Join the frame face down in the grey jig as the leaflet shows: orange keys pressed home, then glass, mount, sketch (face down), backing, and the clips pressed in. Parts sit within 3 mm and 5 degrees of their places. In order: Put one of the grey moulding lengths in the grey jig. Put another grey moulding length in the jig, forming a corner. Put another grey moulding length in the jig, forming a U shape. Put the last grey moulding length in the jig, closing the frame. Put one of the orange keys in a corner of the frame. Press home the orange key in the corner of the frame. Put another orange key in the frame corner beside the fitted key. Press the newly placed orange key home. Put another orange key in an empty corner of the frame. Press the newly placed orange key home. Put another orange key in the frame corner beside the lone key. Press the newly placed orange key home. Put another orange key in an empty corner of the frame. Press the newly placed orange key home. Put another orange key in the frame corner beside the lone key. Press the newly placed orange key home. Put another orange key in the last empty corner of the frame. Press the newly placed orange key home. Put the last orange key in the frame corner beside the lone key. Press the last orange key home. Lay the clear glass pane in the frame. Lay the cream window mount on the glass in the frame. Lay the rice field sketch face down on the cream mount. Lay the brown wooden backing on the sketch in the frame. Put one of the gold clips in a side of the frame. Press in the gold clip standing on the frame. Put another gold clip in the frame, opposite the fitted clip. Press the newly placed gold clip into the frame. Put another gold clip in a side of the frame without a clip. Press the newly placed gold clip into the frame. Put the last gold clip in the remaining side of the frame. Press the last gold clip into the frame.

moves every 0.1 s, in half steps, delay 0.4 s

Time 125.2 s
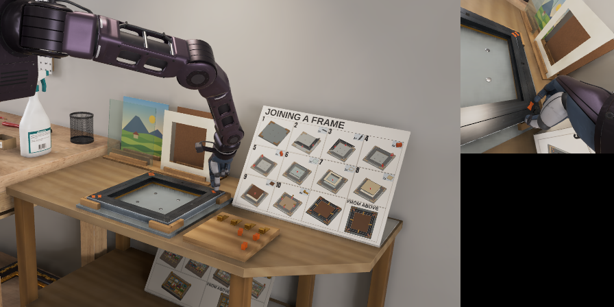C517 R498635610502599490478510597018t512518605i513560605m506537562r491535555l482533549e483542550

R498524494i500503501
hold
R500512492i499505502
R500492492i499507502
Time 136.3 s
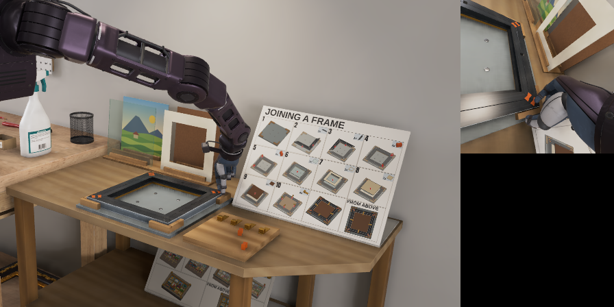C517 R503636609503599484478516596018t512518605i512560605m505536562r492534555l482533550e481551549

hold
hold
hold
R499500496
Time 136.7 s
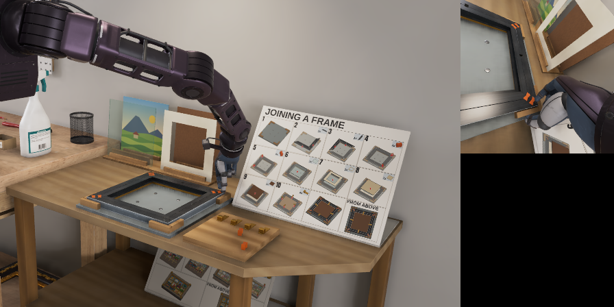C517 R503635609504599483478517596019t512518605i512562606m505536562r492534555l482533550e483548548

hold
hold
hold
R504488470502506499500
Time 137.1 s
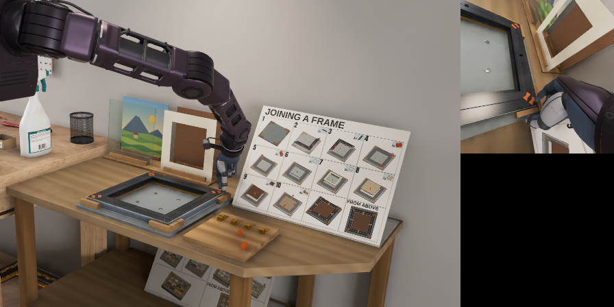C517 R503635609504599483478517596018t512518605i513561606m505536562r492534555l482533550e483548548

R511480438504514501500
R518482407509520502500
R520492392511524501500
R522496385511526501500
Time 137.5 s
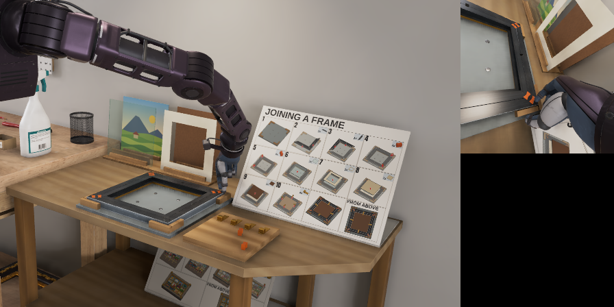C517 R503635608504599483478517596018t512518605i513561606m505536562r492534555l482533550e483548548

R522498385509526502500
R521498387509526502500
R521500387510526499500
R522500385510526499500
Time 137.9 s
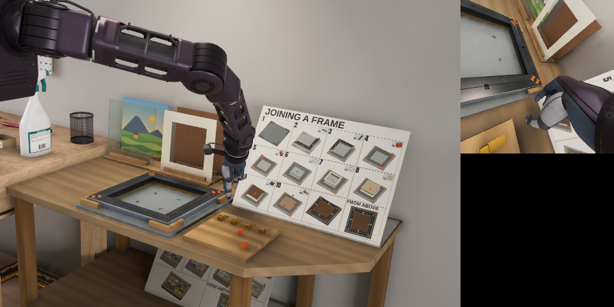C517 R508632590501599489492511599018t512518605i513561606m505536562r492534555l482533550e489541532

R521500389510524499500
R516508414508518500500
R511518445504512499500
R503516476
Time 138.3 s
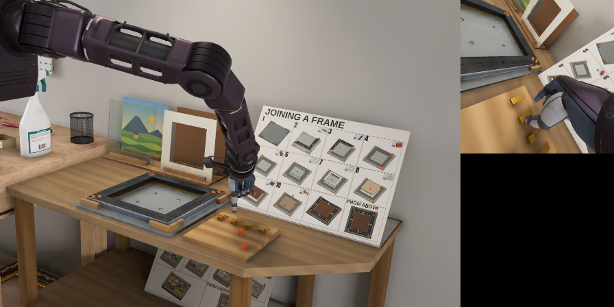C517 R512632569500600495510505599018t512518605i513561606m505536562r492534555l482533550e491539510

hold
hold
hold
hold
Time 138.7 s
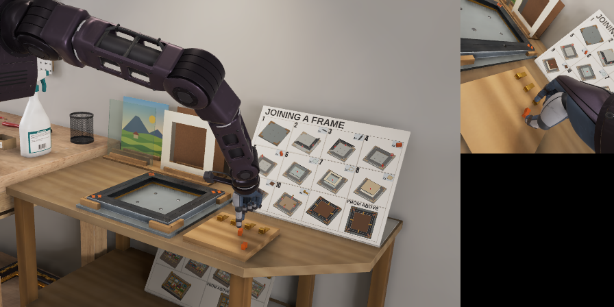C517 R516635553500600500521500598018t512518605i513561606m505536562r492534555l482533550e487541495

hold
hold
R497498505
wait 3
R498510501500498500500t500505500i500493500
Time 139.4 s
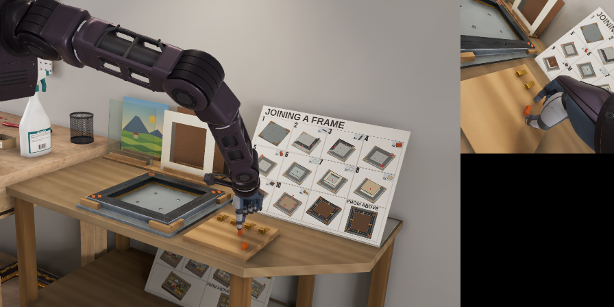C517 R516635553500600500521500598018t512518605i513561606m505536562r492534555l482533550e487541495

R498520501500494500500
R498524501t500505500i500492499
R499518502t500505500i501492499
Rt500504500i501493500
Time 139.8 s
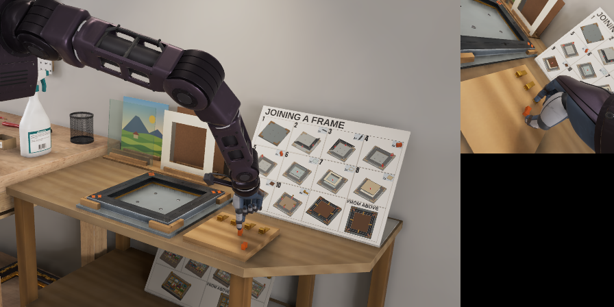C517 R516635553500600500521500598018t512518605i513561606m505536562r492534555l482533550e487541495

R497502503t500504500
Rt500503499i500498499
Rt501507498i501494497m500500499r500500499l500500499
Rt502512496i502489495m500500497r500500497l500500498
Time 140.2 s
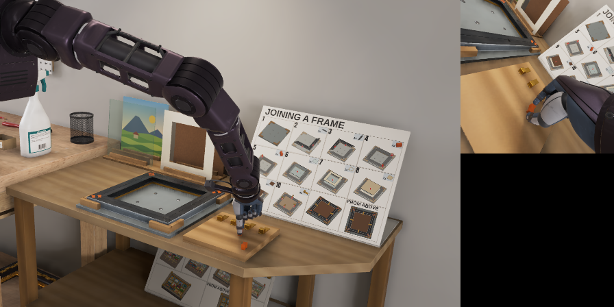C517 R516639553500600500518500598008t512524605i513552605m505536562r492534555l482533550e486545497

hold
Ri502489496m500500497l501500498
Rt501510497m500500497r500500498l501500498
Rr500500498
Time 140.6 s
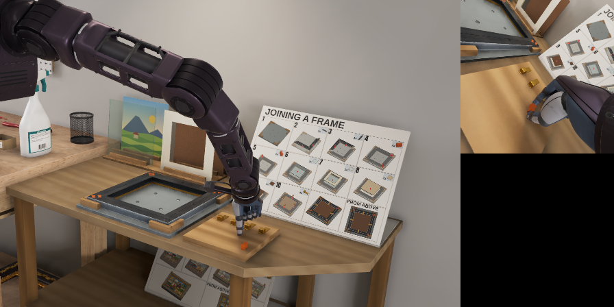C517 R516640553500600500518500598006t512525604i513550605m505537562r492534555l482533549e486545497

Ri501491497m500500497r500500498l500500498
hold
R496482501500498500500m500500498r500500498l500500498
R494456502500496500500m500500498
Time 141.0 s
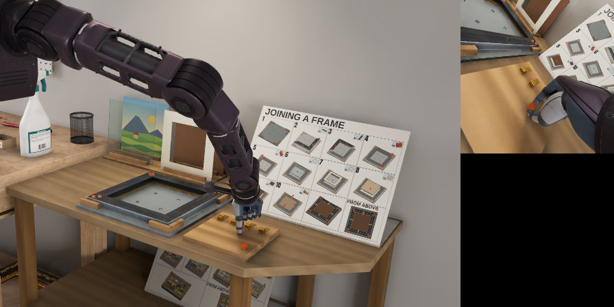C517 R516640553500600500518500598002t513527604i514548604m505537558r492534552l483533547e486546497

R481446506500480500500
R461460509500456500500m500501498r499501499l500501499
R444482515500434500500
R435494519500424500500
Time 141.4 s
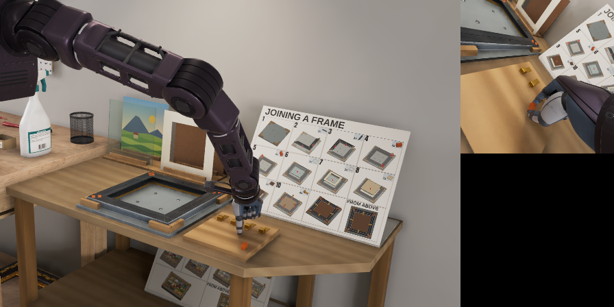C517 R516639553500600500518500598002t513527604i514548605m505537555r492533550l482533545e486545496

R432498518500420500500
R430498519500418500500r500501499l500501499
R432498518501418502500
R430500519499418502500
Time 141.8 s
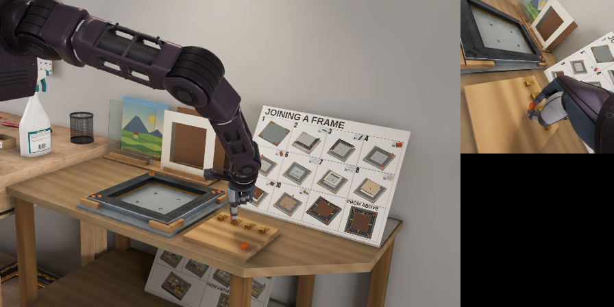C517 R509631555500600500492500600003t513527604i514548605m505538553r492534548l482534544e487540494

R432500518498418501500
R430500519500418500500
R432498518500420500500
R430498517498420501500
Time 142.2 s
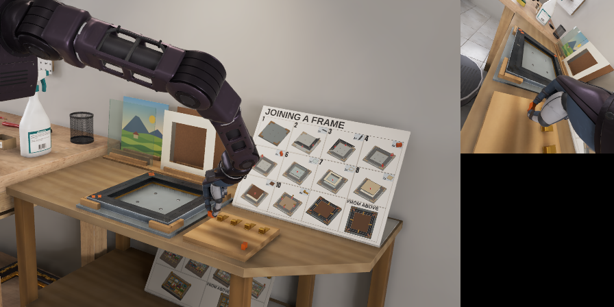C517 R496631558500600500442500581003t513527604i514548605m505538553r492535547l482535543e488542499

R430500519498420501500
R430502519500418500500e501512566
R444508515500432500500
R465516508500458500500
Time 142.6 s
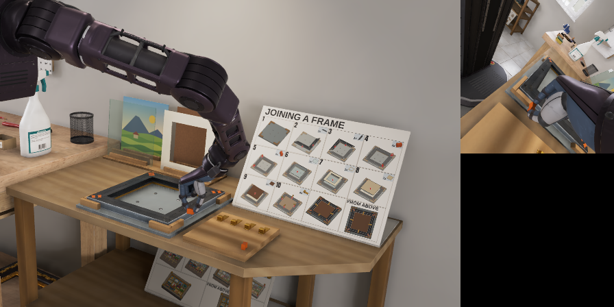C517 R483631561500600501407500538003t513527604i514548605m505538553r492535547l482535543e489545507

R482518503498482501500t503510497r500501499
R492510500
R496502501500498500500
hold
